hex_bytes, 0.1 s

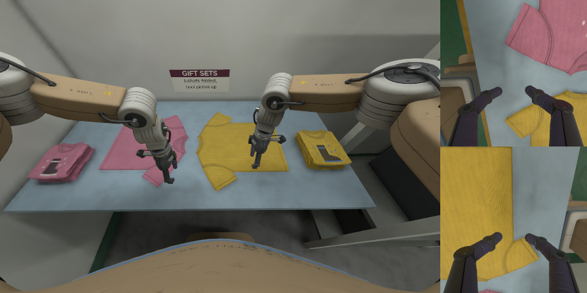R 137 514 330, -4 100 -4, -5 -4 -100, 39, tips 0 -28 146, 0 28 147. L -182 516 271, 0 100 0, 0 0 100, 40, tips 0 28 146, 0 -28 147. Base. Head 0 52. Camera 618, 0 79 61, 100 0 0

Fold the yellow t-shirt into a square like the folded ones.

8077EC7F38108137F4AFB800800800800800800800800800800800800AF8800800800800800800800800800800800
